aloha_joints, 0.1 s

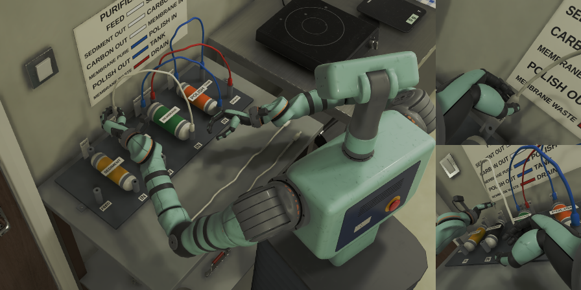R joints 48 39 -68 102 7 -17 137, 452 62 119, -12 93 -34, 99 12 0, 25, tips 13 20 104, 18 58 105, 3 58 105. L joints 29 21 -9 79 -14 -29 138, 677 268 144, 84 -52 -17, -53 -85 0, 10, tips 12 -29 104, 17 -51 105, 3 -51 105. Torso joints 311. Base. Camera -406 698 1411, 50 -37 -78, -58 -81 2
[0.500, 0.374, -0.159, 1.382, -0.251, -0.514, 2.409, 0.12, 0.012, -0.029, 0.104, 0.017, -0.051, 0.105, 0.003, -0.051, 0.105, 0.841, 0.680, -1.195, 1.788, 0.114, -0.293, 2.399, 0.31, 0.013, 0.020, 0.104, 0.018, 0.058, 0.105, 0.003, 0.058, 0.105, 0.311, 0.000, 0.000, 0.000]

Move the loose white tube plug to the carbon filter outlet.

[0.485, 0.343, -0.140, 1.348, -0.315, -0.464, 2.409, 0.00, 0.013, -0.041, 0.100, 0.017, -0.044, 0.102, 0.003, -0.045, 0.102, 0.841, 0.680, -1.195, 1.788, 0.114, -0.292, 2.399, 0.31, 0.013, 0.020, 0.104, 0.018, 0.058, 0.105, 0.003, 0.059, 0.105, 0.311, 0.000, 0.000, 0.000]
